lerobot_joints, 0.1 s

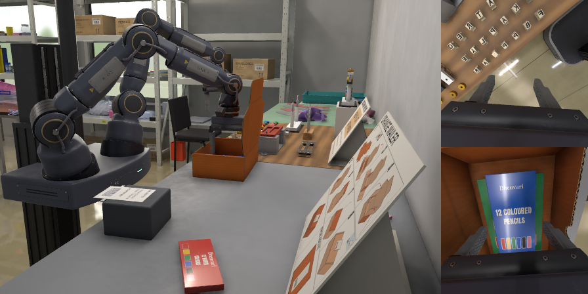R joints -45 61 -11 66 -7 66 129, 484 130 882, 0 0 -100, -100 -5 0, 102. L joints 46 4 6 96 -17 67 -81, 312 505 972, 0 0 -100, -71 -71 0, 70. Torso joints 456. Base. Camera 837 -1050 1195, -30 92 -24, 95 31 1
{"right_j1.pos": -44.8, "right_j2.pos": 60.8, "right_j3.pos": -11.0, "right_j4.pos": 66.4, "right_j5.pos": -6.6, "right_j6.pos": 65.6, "right_j7.pos": 128.9, "right_grip.pos": 93, "left_j1.pos": 46.4, "left_j2.pos": 4.1, "left_j3.pos": 5.7, "left_j4.pos": 96.4, "left_j5.pos": -16.9, "left_j6.pos": 66.7, "left_j7.pos": -80.8, "left_grip.pos": 64, "t1.pos": 456.5, "forward.pos": 0.0, "left.pos": 0.0, "turn_left.pos": 0.0}

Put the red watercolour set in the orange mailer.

{"right_j1.pos": -45.5, "right_j2.pos": 56.7, "right_j3.pos": -11.2, "right_j4.pos": 63.8, "right_j5.pos": -6.5, "right_j6.pos": 72.5, "right_j7.pos": 127.6, "right_grip.pos": 81, "left_j1.pos": 46.4, "left_j2.pos": 4.1, "left_j3.pos": 5.7, "left_j4.pos": 96.4, "left_j5.pos": -17.0, "left_j6.pos": 66.7, "left_j7.pos": -80.8, "left_grip.pos": 64, "t1.pos": 456.3, "forward.pos": 0.0, "left.pos": 0.0, "turn_left.pos": 0.0}
